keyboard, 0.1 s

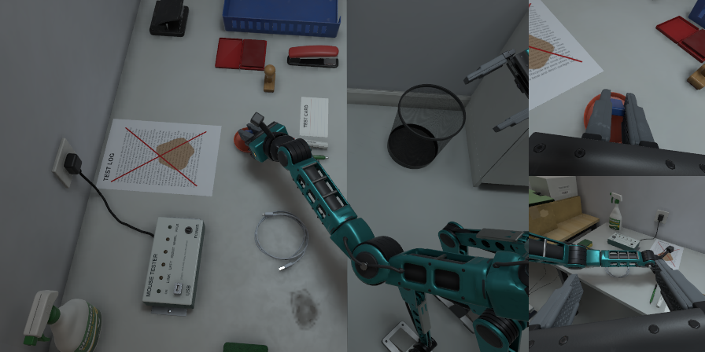R 413 721 514, -87 32 -38, -46 -25 85, 94. L -38 1053 652, -53 57 63, 77 0 64, 18. Camera 1096, 0 89 45, 100 -1 0

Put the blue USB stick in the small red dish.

L> d2 f4 s2 x1
